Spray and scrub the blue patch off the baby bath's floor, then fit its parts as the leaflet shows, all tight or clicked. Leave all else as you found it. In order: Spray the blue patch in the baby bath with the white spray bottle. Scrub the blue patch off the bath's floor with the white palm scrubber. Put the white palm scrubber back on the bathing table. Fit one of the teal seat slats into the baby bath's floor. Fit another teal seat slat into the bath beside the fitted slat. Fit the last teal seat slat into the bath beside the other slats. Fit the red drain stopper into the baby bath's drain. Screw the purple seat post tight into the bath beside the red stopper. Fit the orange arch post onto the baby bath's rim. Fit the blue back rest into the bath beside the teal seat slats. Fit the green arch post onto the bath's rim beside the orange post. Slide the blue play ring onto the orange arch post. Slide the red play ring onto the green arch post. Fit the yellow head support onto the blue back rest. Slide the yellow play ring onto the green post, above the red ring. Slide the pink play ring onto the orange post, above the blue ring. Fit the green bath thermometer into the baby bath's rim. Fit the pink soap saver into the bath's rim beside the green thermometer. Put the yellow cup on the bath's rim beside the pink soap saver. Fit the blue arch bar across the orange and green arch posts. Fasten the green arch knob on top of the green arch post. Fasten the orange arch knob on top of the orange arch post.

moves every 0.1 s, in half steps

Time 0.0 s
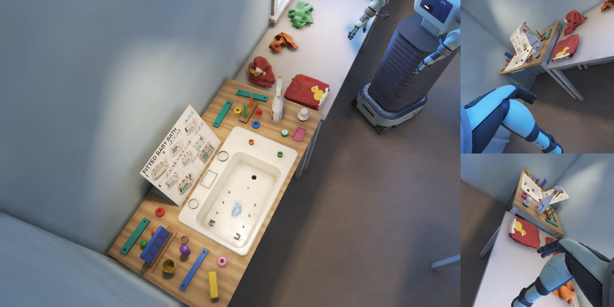C561 R657832617500600500412500452080t513490603i518589604m503590605e669797702 L728831545500600500588500548081t513510603i518411604m503410605e807824527

R502502502 L502500502
hold
L502502502 B501503498
B502507496
B503511493
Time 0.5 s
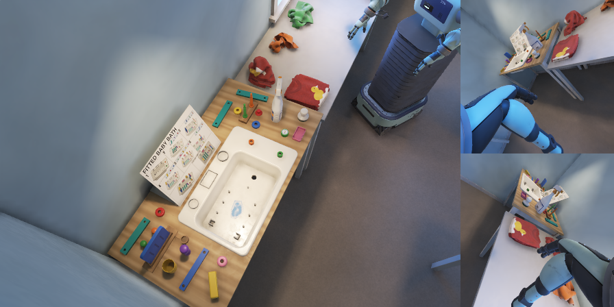C561 R657832617500600500412500452080t513490603i518589604m503590605e669797702 L728831545500600500588500547081t513510603i518411604m503410605e807824526

B504513491
B505516490
B506520488
B507523486
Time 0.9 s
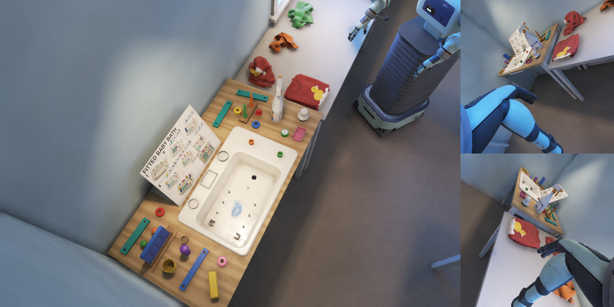C561 R657832614500600500411500455080t513490603i518589604m503590605e672797698 L726831540500600500589500545081t513510603i518411604m503410605e804824518

B508526484
B509529482
B510532479
B511535478
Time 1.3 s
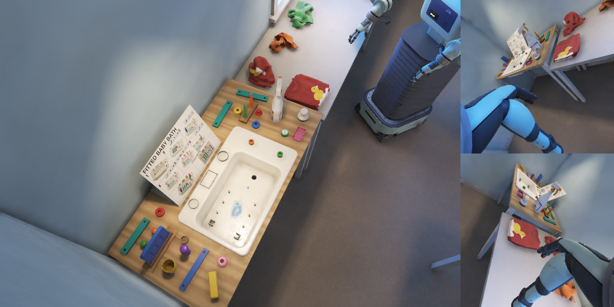C561 R657832607500600500408500460080t513490603i518589604m503590605e677797691 L722831530500600500592500539081t513510603i518411604m503410605e798824504

B512537476
B513540475
B514543473
B515545471
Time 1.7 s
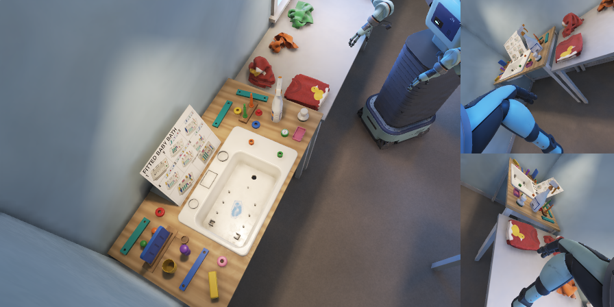C561 R656832600500600500405500468080t513490603i518589604m503590605e683797682 L715831517500600500595500532081t513510603i518411604m503410605e789824485

B516548470
B517550468
B517552466
B518555466
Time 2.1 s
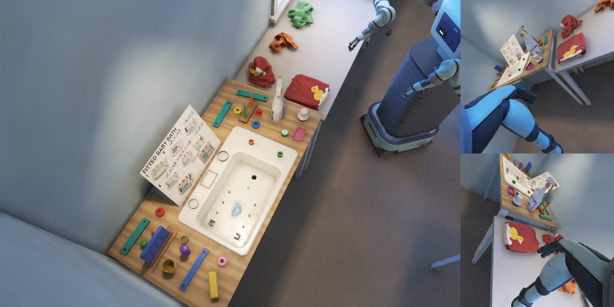C561 R655832590500600500403500477080t513490603i518589604m503590605e689797669 L705831502500600500597500522081t513510603i518411604m503410605e775824463

B519557465
B520558463
B520560461
B520561461
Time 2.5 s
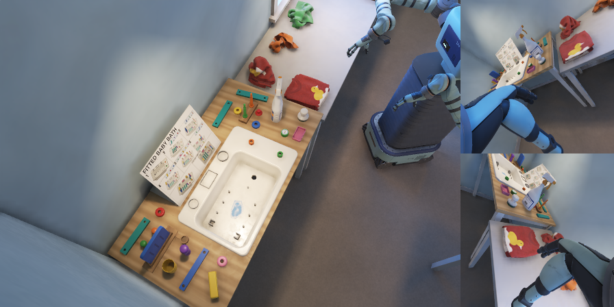C561 R651832579501600500401501489080t513490603i518589604m503590605e695797653 L690831485500600500599500511081t513510603i518411604m503410605e757824439

B521563460
B522565459
B522566458
B523567457
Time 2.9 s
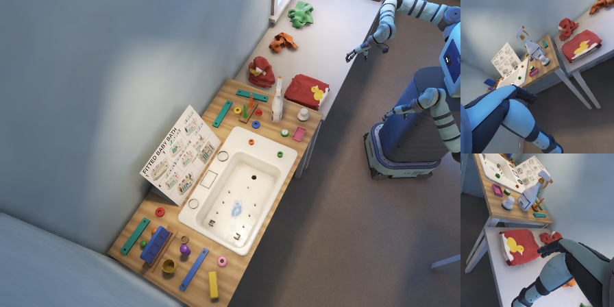C561 R647832566500600500400500502080t513490603i518589604m503590605e700797635 L674831468500600500600500498081t513510603i518411604m503410605e733824414

B523567457
B523568456
B524569456
B524570456
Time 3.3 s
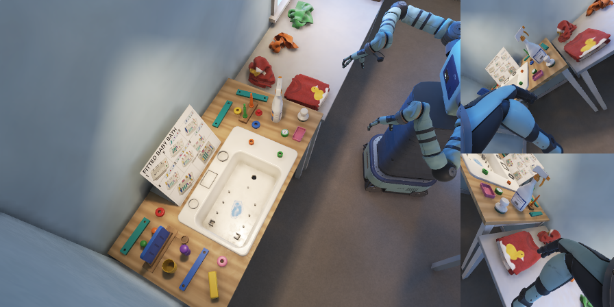C561 R640831555500600500401500515080t513490603i518589604m503590605e701797615 L654831455500600500599500484081t513510603i518411604m503410605e705824392

R498502498 B524570456
B524570455
B524570455
B524570455
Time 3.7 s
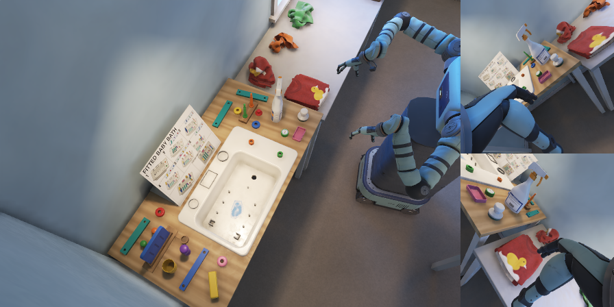C561 R632832545500600500404500527080t513490603i518589604m503590605e701797595 L633831444500600500596500473081t513510603i518411604m503410605e673824374

B524570455
B523569456
B523569456
B523568457
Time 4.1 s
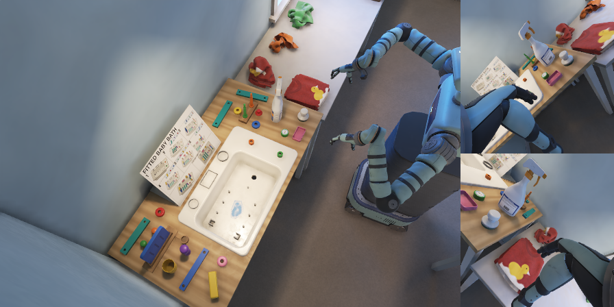C561 R621832534500600500409500542080t513490603i518589604m503590605e697797575 L606831434500600500591500458081t513510603i518411604m503410605e639824360

B523568457
B523567457
B523565458
B522564459
